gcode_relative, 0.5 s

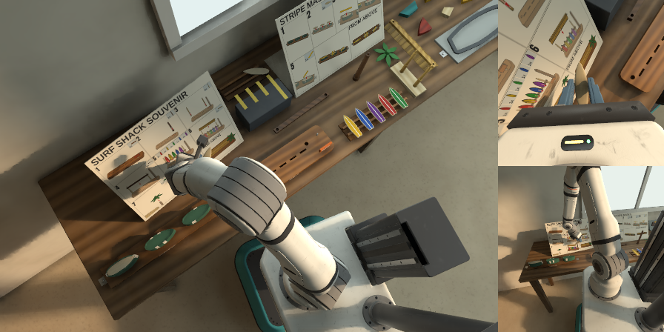R 205 -429 131, -30 -41 -86, -76 65 -4, 26. Base. Camera 207 -57 1184, -11 -28 -96, -93 38 -1

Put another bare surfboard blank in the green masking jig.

G91 G1 X111.7 Y48.3 Z-21.9 A1.9 B-1.4 C-16.1 S22.8
